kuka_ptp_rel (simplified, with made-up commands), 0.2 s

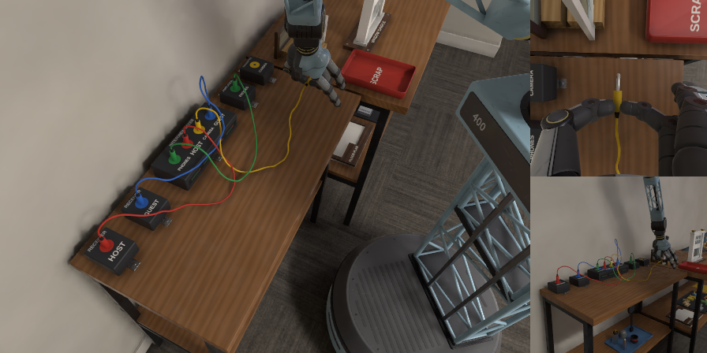R joints 26 62 -37 115 -111 -13 -72, 320 -547 68, -19 -28 -94, -77 64 -3, 6, tips 0 -17 159, 30 96 176, 0 12 161, -30 107 170. Torso joints 688. Base. Camera 641 334 856, -12 -58 -81, -98 20 0

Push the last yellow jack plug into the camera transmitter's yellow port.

PTP_REL {A1 6.13, A2 -5.35, A3 2.74, A4 0.54, A5 2.95, A6 -4.63, A7 -2.54}
GRIP(0.0)
SET_thumb({thumb_x 0.0, thumb_y 3.3, thumb_z -3.7})
SET_index({index_x 0.0, index_y -1.2, index_z 0.6})
SET_middle({middle_x 0.0, middle_y -5.9, middle_z -5.7})
SET_ring({ring_x 0.0, ring_y -4.9, ring_z 3.0})
SET_torso({t1 -0.9})
